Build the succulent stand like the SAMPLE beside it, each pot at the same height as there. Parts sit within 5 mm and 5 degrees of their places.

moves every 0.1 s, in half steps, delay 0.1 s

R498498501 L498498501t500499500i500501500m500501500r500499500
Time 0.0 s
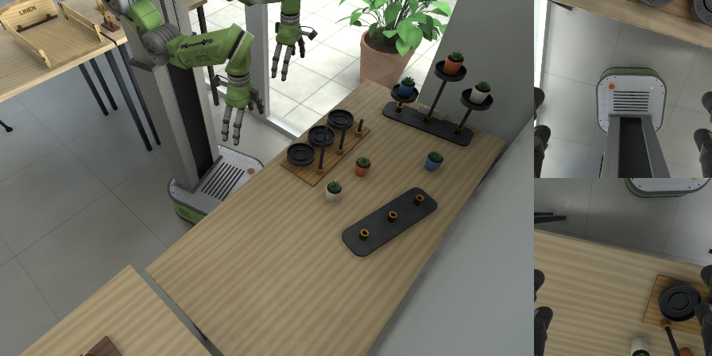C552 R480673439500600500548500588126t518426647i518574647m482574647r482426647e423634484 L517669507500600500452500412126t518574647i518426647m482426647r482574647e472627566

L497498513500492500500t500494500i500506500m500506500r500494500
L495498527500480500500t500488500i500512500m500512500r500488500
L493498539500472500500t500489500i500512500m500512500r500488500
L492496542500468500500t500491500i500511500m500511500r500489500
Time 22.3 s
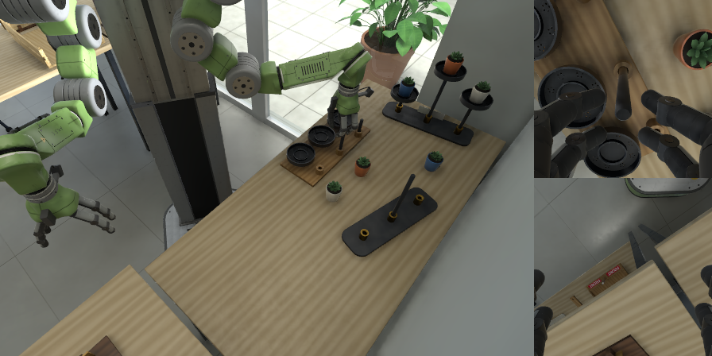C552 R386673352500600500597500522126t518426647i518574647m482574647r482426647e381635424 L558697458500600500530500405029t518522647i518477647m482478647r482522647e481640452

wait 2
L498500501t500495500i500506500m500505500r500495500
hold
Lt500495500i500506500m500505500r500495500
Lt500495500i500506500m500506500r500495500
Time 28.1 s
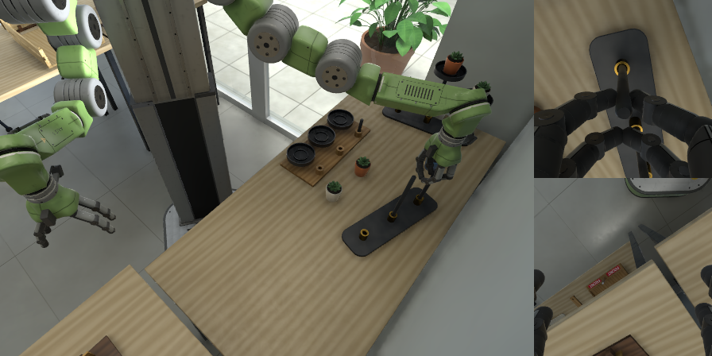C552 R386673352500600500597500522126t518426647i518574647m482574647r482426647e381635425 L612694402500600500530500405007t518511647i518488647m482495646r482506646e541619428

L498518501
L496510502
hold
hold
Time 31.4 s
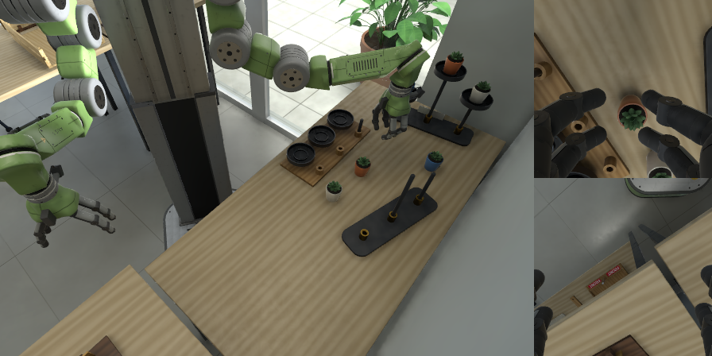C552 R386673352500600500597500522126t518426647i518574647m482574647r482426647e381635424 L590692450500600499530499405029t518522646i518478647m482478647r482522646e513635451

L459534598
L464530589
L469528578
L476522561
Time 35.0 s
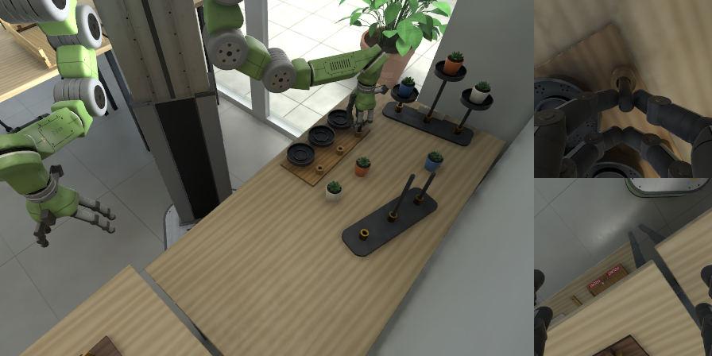C552 R386673352500600500597500522126t518426647i518574647m482574647r482426647e381635424 L578712480500600500530500405008t518514647i518490647m482494646r482506646e504642459

L498472501t500489496i500516493r500488494
L498458501
L498454501
L496456493
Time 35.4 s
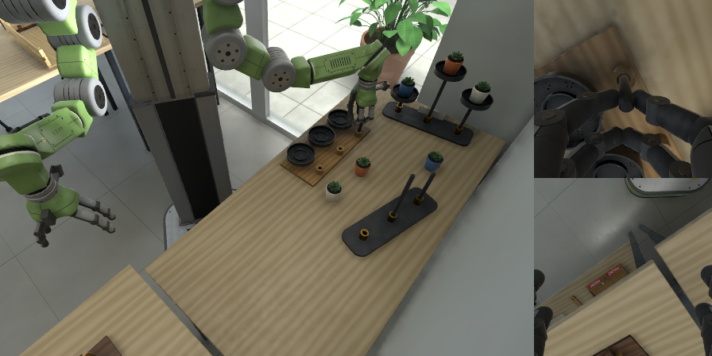C552 R386673352500600500597500522126t518426647i518574647m482574647r482426647e381635424 L578708480500600500530500405007t518513646i518491646m482495645r482506645e504641459

L494460478
L490464461
L485462443
L482460427
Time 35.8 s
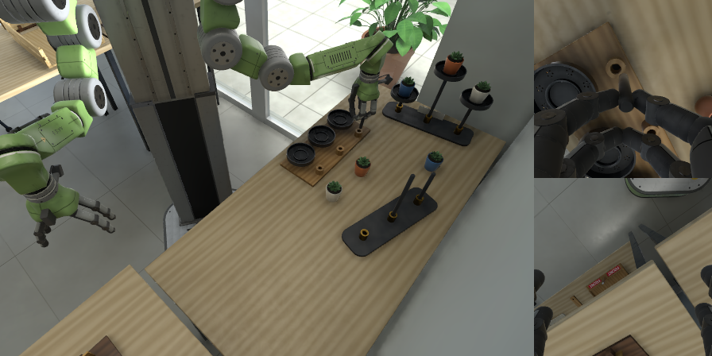C552 R386673352500600500597500522126t518426647i518574647m482574647r482426647e381635424 L577699475500600500530500405007t518513647i518490646m482495645r482506645e502639457

L478462410
L473470400
L471480396
L472490393
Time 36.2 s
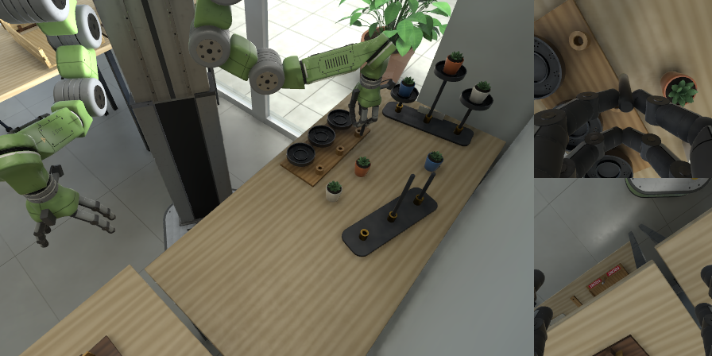C552 R386673352500600500597500522126t518426647i518574647m482574647r482426647e381635424 L573692457500600501530500405007t518513647i518490646m482495645r482506645e497638453

L474500392
L475506394
L473514395
L473518395
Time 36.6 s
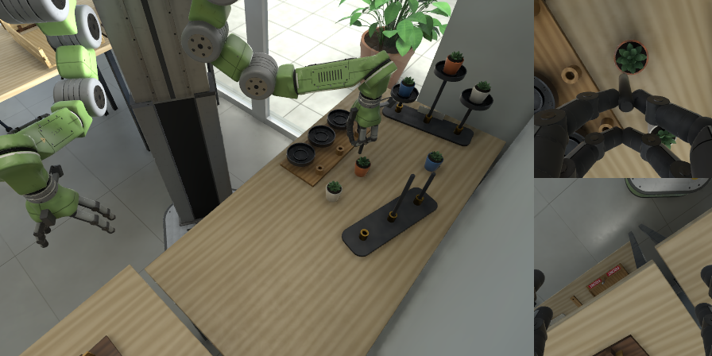C552 R386673352500600500597500522126t518426647i518574647m482574647r482426647e381635424 L568691435500600501530501405007t518513647i518490646m482495645r482506645e493639449

L473522395
L476524396
L477526398
L479524403
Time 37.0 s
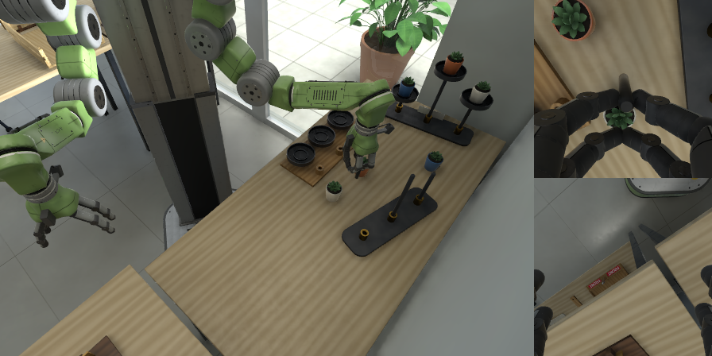C552 R386673352500600500597500522126t518426647i518574647m482574647r482426647e381635424 L562696413500600501530501405007t518513647i518490646m482495645r482506645e493642444

L481520411
L484512427
L489506445
L491502464
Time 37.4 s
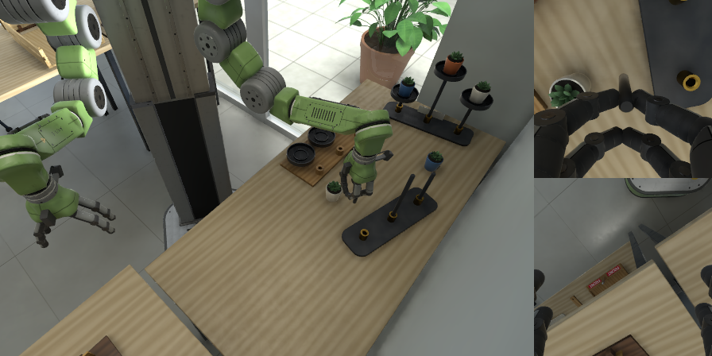C552 R386673352500600500597500522126t518426647i518574647m482574647r482426647e381635424 L558700394500600501530501405007t518513647i518490646m482495645r482506645e496643438

L497500484
hold
hold
hold
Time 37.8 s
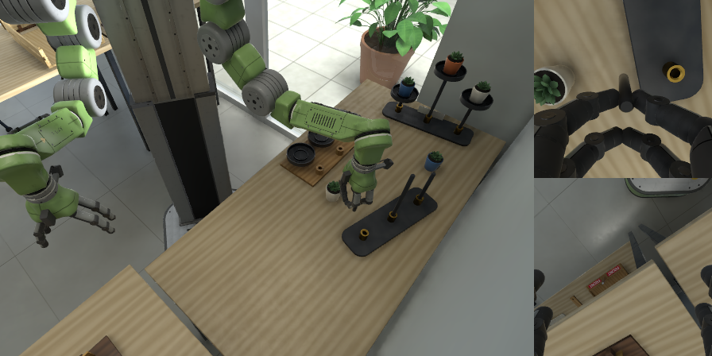C552 R386673352500600500597500522126t518426647i518574647m482574647r482426647e381635425 L557701389500600500530500405007t518513647i518490646m482495645r482506645e497643436

hold
L499498503
hold
L499498503
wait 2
L506498481
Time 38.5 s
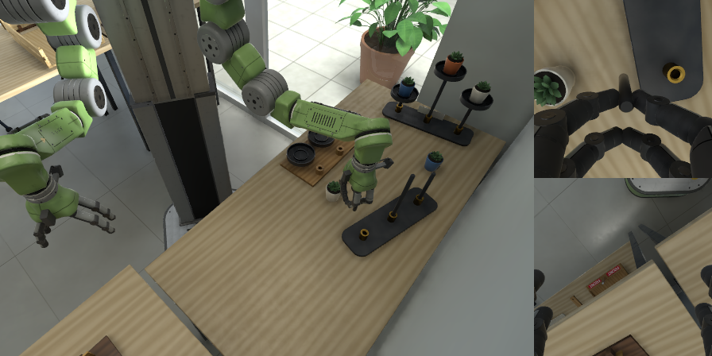C552 R386673352500600500597500522126t518426647i518574647m482574647r482426647e381635424 L558701389500600500530500405007t518513647i518490646m482495645r482506645e497643436

L514498460
L519498444
L518502442
L517502449
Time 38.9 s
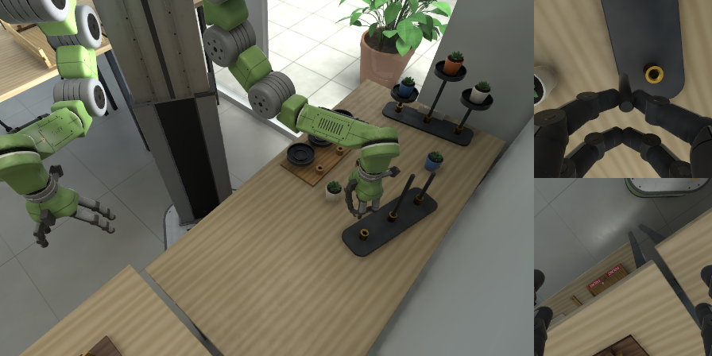C552 R386673352500600500597500522126t518426647i518574647m482574647r482426647e381635424 L561701380500600500530500405007t518513647i518490646m482495645r482506645e501641431

L510504462
L506504477
L502506490
L501510497
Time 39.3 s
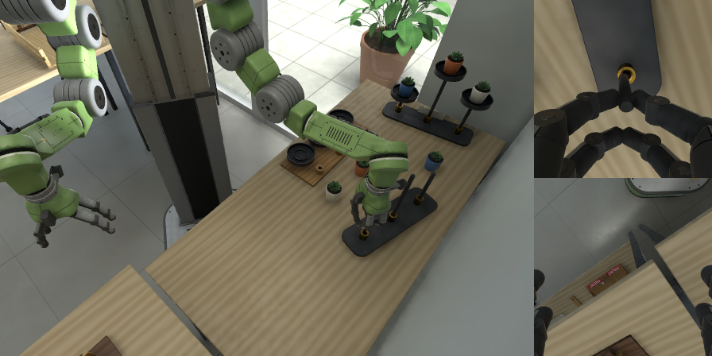C552 R386673352500600500597500522126t518426647i518574647m482574647r482426647e381635425 L563703373500600500530500405007t518513647i518490646m482495645r482506645e506639425

L498516501
L498518501
L498522501
L498524501
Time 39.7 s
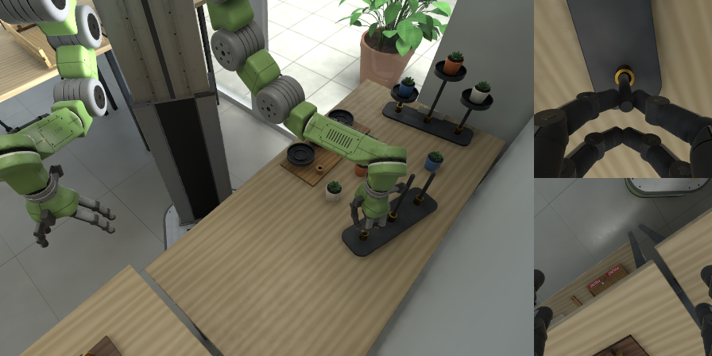C552 R386673352500600500597500522126t518426647i518574647m482574647r482426647e381635425 L563706373500600500530500405007t518513647i518490646m482495645r482506645e507640425

L498522501
L498522501
L499518503
L497510504
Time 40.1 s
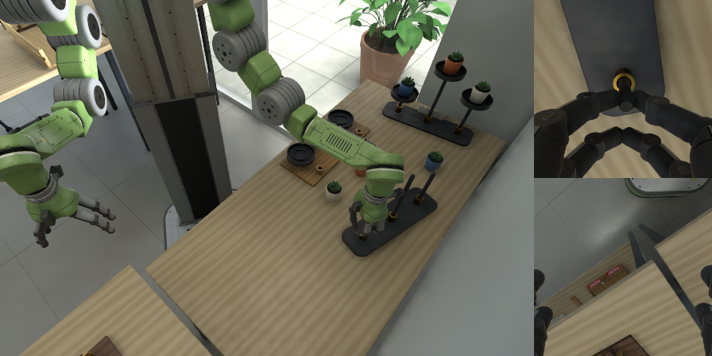C552 R386673352500600500597500522126t518426647i518574647m482574647r482426647e381635425 L563712372500600500530500405007t518513647i518490646m482495645r482506645e507641424

hold
L498500501
hold
Lt500492497i500512495m500509496r500491496
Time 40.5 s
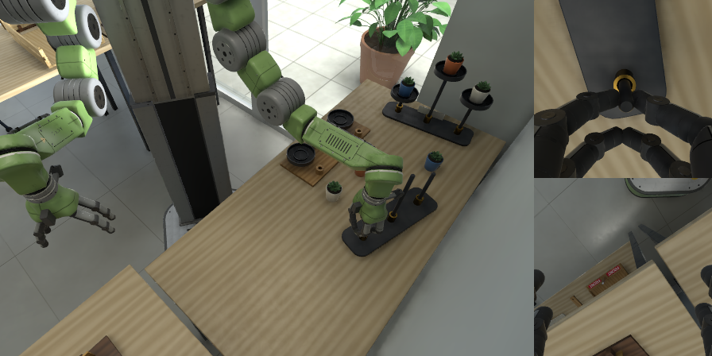C552 R386673352500600500597500522126t518426647i518574647m482574647r482426647e381635425 L563712372500600500530500405007t518513647i518490646m482495645r482506645e507641424

Lt500497499i500504499m500503499r500497499
L499498503t500501500i500499500m500499500r500501500
Lt500501500i500499500m500499500r500501500
L498498501t500502500i500498500m500498500r500502500
L498498501t500502500i500498500m500498500r500502500
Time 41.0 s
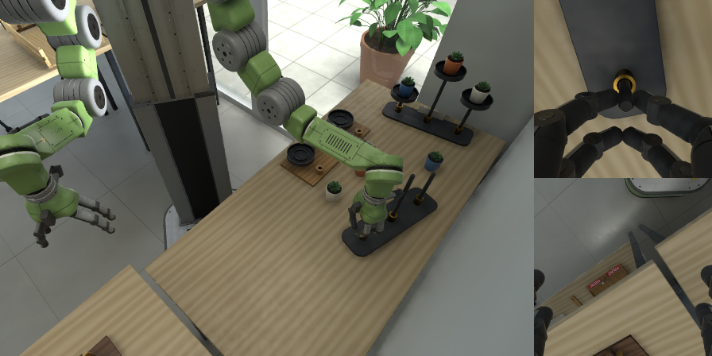C552 R386673352500600500597500522126t518426647i518574647m482574647r482426647e381635425 L563712373500600500530500405010t518515647i518489647m482493646r482507646e507641424

Lt500506500i500493500m500493500r500507500
Lt500510500i500488500m500485501r500514501
L498494501t500514500i500484500m500481501r500519501
L498480501t500517500i500482500m500479501r500521501
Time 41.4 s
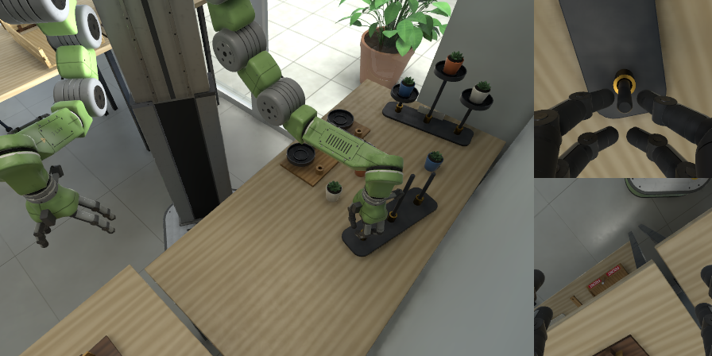C552 R386673352500600500597500522126t518426647i518574647m482574647r482426647e381635425 L563712373500600500530500405022t518521647i518483647m482486646r482514646e507641424

L499466503t500518500i500482500m500480500r500521500
L497464508t500518500i500482500m500480500r500520500
L495470516t500517500i500481500m500481500r500519500
L491474531t500517499i500481499m500481499r500519499
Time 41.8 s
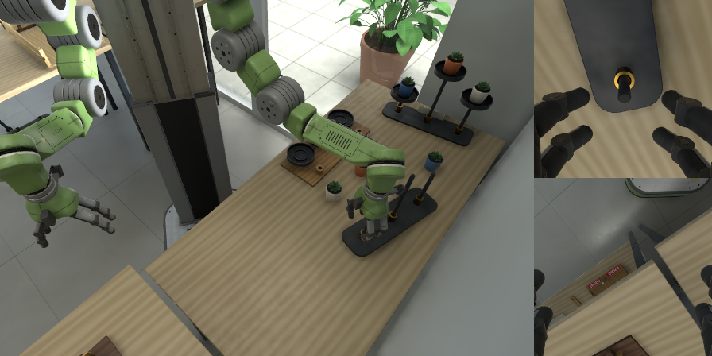C552 R386673352500600500597500522126t518426647i518574647m482574647r482426647e381635425 L563707373500600500530500405065t518543647i518461647m482462647r482539647e506640425

L491476549t500517499i500481499m500481499r500519499
L491480571
L491482587
L493486599t500501500
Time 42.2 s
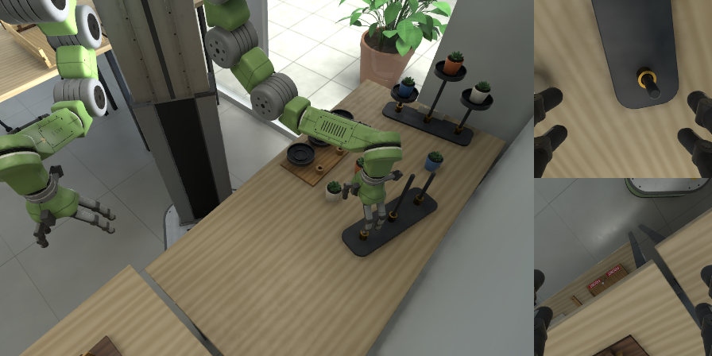C552 R386673352500600500597500522126t518426647i518574647m482574647r482426647e381635425 L562702382500600500530500405108t518563646i518439647m482439647r482561646e502642431

L497490606t500499500r500501500
L496498609
L496502609
L489508608
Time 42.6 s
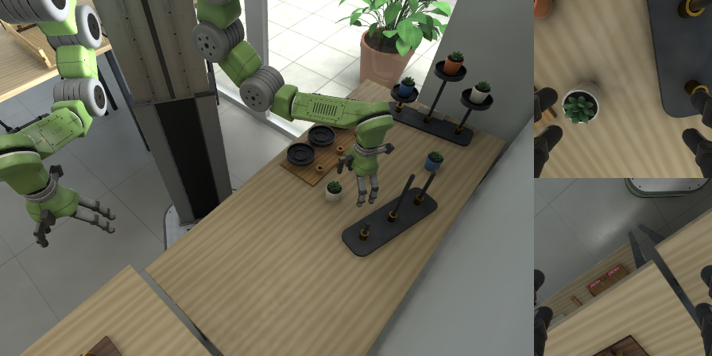C552 R386673352500600500597500522126t518426647i518574647m482574647r482426647e381635424 L561700404500600499530499405111t518564646i518437646m482437646r482563646e494643442

L479514606
L465518602
L454518596
L440520587
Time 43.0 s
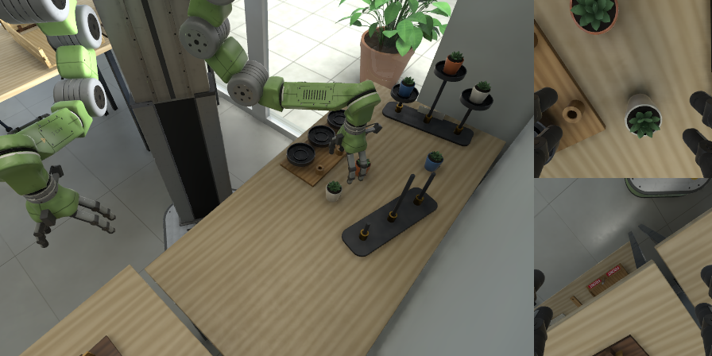C552 R386673352500600500597500522126t518426647i518574647m482574647r482426647e381635424 L557703426500600499530499405111t518564646i518437646m482437646r482563646e484645449

L430520579
L421518570
L416516561
L422514550
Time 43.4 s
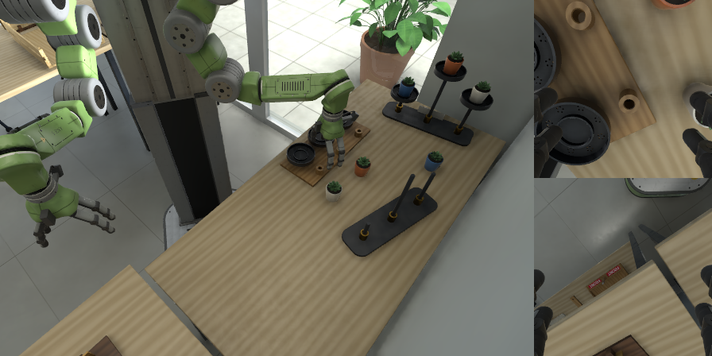C552 R386673352500600500597500522126t518426647i518574647m482574647r482426647e381635424 L543707442500600499530499405111t518564646i518437646m482437646r482563646e467644453

L432512538
L447512528
L461514519
L480510510
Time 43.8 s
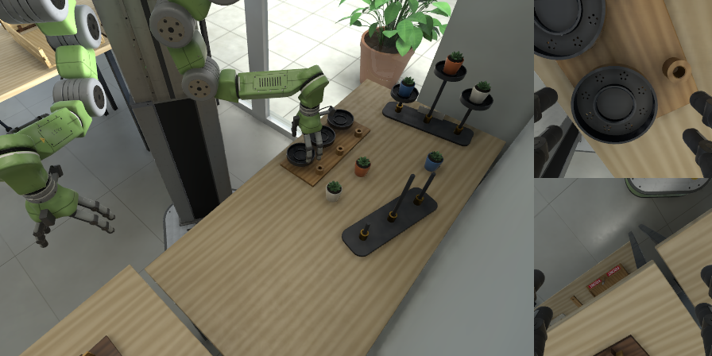C552 R386673352500600500597500522126t518426647i518574647m482574647r482426647e381635424 L529709451500600500530500405111t518564646i518437646m482437646r482563646e452641451

L493504504
hold
hold
hold
hold
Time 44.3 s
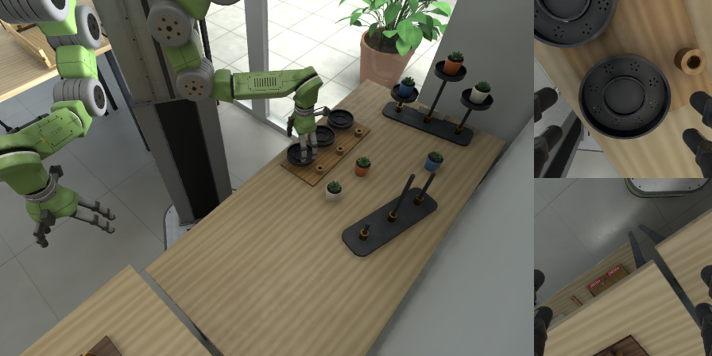C552 R386673352500600500597500522126t518426647i518574647m482574647r482426647e381635424 L526711452500600500530500405111t518564646i518437646m482437646r482563646e449641451

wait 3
L502524499
L502544499
L500550500
L501540502
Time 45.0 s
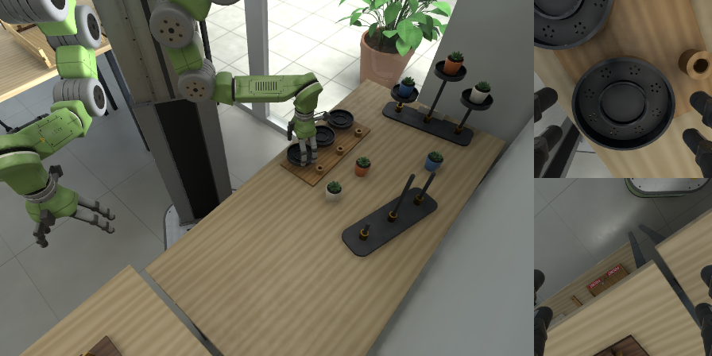C552 R386673352500600500597500522126t518426647i518574647m482574647r482426647e381635424 L526717452500600500530500405111t518564646i518437646m482437646r482563646e450642451

L500524500
hold
L498500501
hold
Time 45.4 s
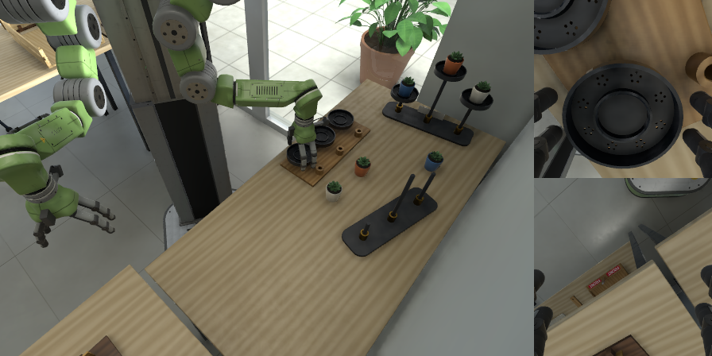C552 R386673352500600500597500522126t518426647i518574647m482574647r482426647e381635424 L526721452500600500530500405111t518564646i518437646m482437646r482563646e451644451

Lt500496500i500503500m500503500r500496500
Lt500491500i500509500m500509500r500491500
Lt500488500i500512500m500513500r500487500
Lt500490500i500513500m500513500r500487500
